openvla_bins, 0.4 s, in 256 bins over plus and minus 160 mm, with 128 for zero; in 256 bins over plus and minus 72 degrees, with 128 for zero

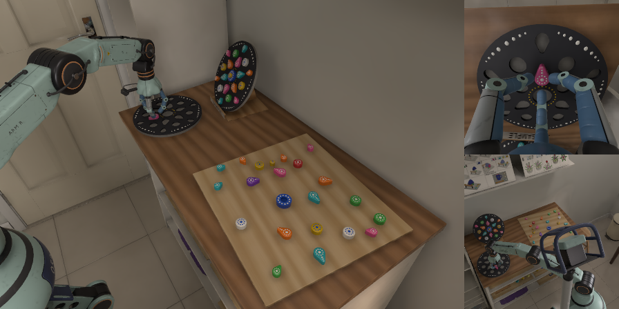R -304 -168 1245, 3 76 65, 0 -65 76, 29, tips 0 -23 146, 19 11 146, -19 11 146. Base. Camera 721, -5 -75 -66

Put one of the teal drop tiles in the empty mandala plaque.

155 144 87 129 138 136 54 128 124 130 133 131 131 121 132 131 128 128 128
